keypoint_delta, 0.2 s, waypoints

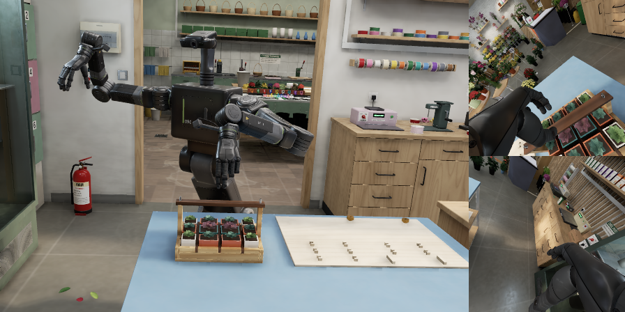R -656 211 1819, 0 100 0, -47 0 -88, 96, tips 15 -12 123, 21 106 124, 4 106 125, -13 107 122, -28 104 102. L -19 428 1288, 0 100 -1, -3 1 100, 34, tips 15 -22 124, 23 -71 125, 6 -71 125, -10 -40 66, -22 -39 60. Base. Camera 657, 1 26 97, 100 -5 0

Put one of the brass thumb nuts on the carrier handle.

R500500500 L513504507501499504499499495t500502500i500498500m500498500r500500500l500500500 B500500500
